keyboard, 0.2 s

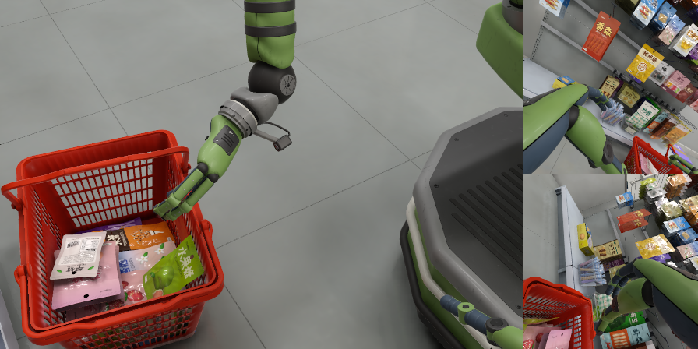R -140 676 610, -71 67 -20, -9 -37 -93, 50, tips 15 8 146, 23 73 144, 6 73 144. L 168 545 294, -75 40 53, 61 10 78, 118, tips 15 27 141, 23 -110 144, 6 -110 144. Camera 1040, 0 71 70, 100 0 0

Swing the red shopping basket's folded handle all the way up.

R> a9 f19 s29 i12 q6 j1 x1
